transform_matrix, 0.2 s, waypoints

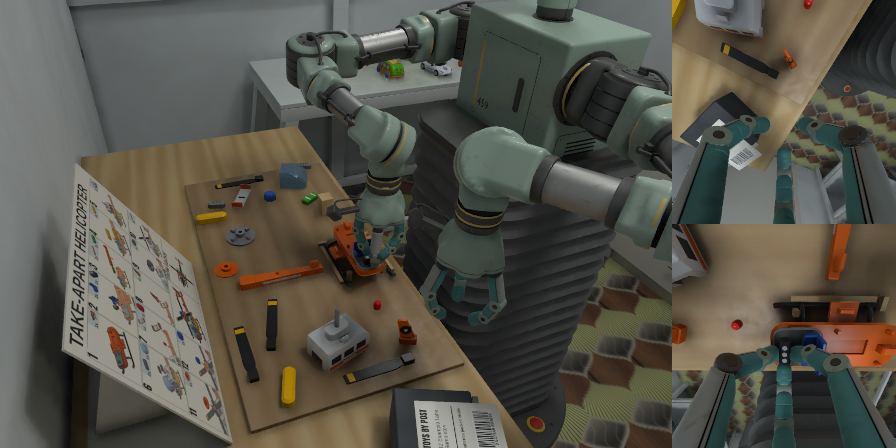R 377 74 72, 2 0 -100, -50 -86 -1, 12, tips 0 -15 147, 12 8 147, -12 7 146. L 364 315 157, 1 0 -100, -56 -83 0, 38, tips 0 27 147, 23 -14 147, -23 -13 147. Base. Camera 734 745 686, -31 -75 -58, -93 37 2
right matrix: 0.863 -0.504 0.021 0.377 -0.504 -0.864 0.000 0.074 0.018 -0.011 -1.000 0.072; gripper: 0.012; thumb: 0.000 -0.015 0.147; index: 0.012 0.008 0.147; middle: -0.012 0.007 0.146
left matrix: 0.831 -0.556 0.007 0.364 -0.556 -0.831 -0.002 0.315 0.007 -0.002 -1.000 0.157; gripper: 0.038; thumb: 0.000 0.027 0.147; index: 0.023 -0.014 0.147; middle: -0.023 -0.013 0.147
base: 0.000 0.000 0.000

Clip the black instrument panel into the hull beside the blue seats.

right matrix: 0.862 -0.506 0.018 0.378 -0.506 -0.862 0.007 0.074 0.012 -0.015 -1.000 0.074; gripper: 0.017; thumb: 0.000 -0.017 0.147; index: 0.015 0.009 0.146; middle: -0.013 0.008 0.146
left matrix: 0.831 -0.556 0.007 0.364 -0.556 -0.831 -0.001 0.315 0.006 -0.003 -1.000 0.158; middle: -0.023 -0.014 0.147
